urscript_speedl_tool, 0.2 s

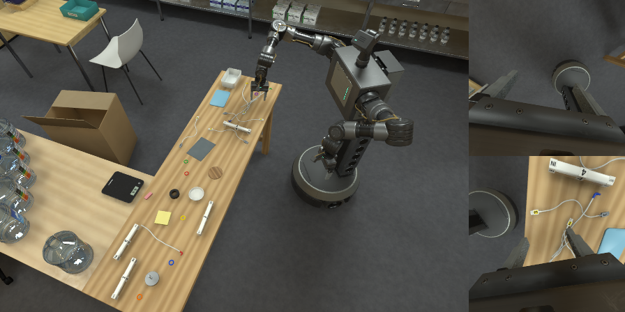R 106 1397 1435, -7 99 -9, -100 -7 0, 74. L 414 1326 842, 0 100 0, -19 0 98, 110. Base. Camera 1563, -3 82 57, 100 4 0

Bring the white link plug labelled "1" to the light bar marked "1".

speedl(in_tool([-0.066, 0.103, 0.064, 0.00, 0.05, 0.68]), a=5) # right
rq_move(168) # right
speedl(in_tool([0.000, 0.000, 0.000, 0.00, 0.00, 0.00]), a=5) # left
rq_move(0) # left
set_base([0.000, 0.000, 0.00])
